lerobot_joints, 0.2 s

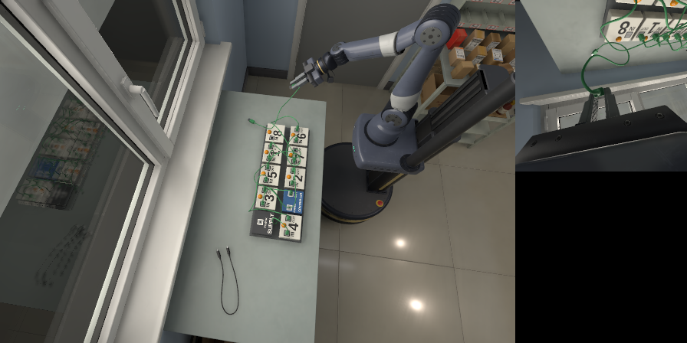R joints 28 16 112 76 38 73, 508 -90 1024, 75 28 -60, -35 94 -1, 15. Torso joints 477. Base. Camera 565 715 1935, 5 -38 -93, -99 -13 -1
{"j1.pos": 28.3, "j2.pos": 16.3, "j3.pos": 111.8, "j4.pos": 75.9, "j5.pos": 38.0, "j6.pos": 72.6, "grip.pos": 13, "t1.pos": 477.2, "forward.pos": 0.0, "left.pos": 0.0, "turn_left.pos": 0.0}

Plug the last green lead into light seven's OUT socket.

{"j1.pos": 31.0, "j2.pos": 17.9, "j3.pos": 112.7, "j4.pos": 85.9, "j5.pos": 38.8, "j6.pos": 64.1, "grip.pos": 0, "t1.pos": 477.3, "forward.pos": 0.0, "left.pos": 0.0, "turn_left.pos": 0.0}
